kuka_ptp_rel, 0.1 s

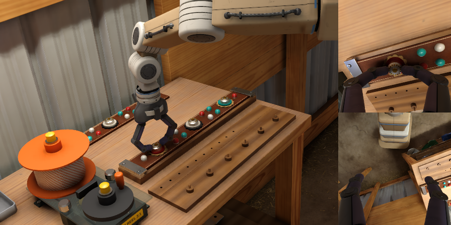R joints 135 -11 -98 91 -70 44 106, 284 16 303, 0 0 -100, 0 100 0, 126, tips 0 -74 146, 0 74 147. L joints 97 59 -133 57 -59 22 -166, 366 606 38, 0 1 -100, 19 -98 -1, 22, tips 0 20 129, 0 -19 130. Torso joints 579. Base. Camera -618 887 717, 83 -28 -49, -37 -92 -11

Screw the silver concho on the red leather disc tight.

R: PTP_REL {A1 0.00, A2 0.03, A3 0.03, A4 0.05, A5 0.00, A6 -0.02, A7 0.03}
L: PTP_REL {A1 0.19, A2 0.28, A3 0.10, A4 0.56, A5 0.09, A6 -0.50, A7 -0.15}
L: GRIP(7.3)
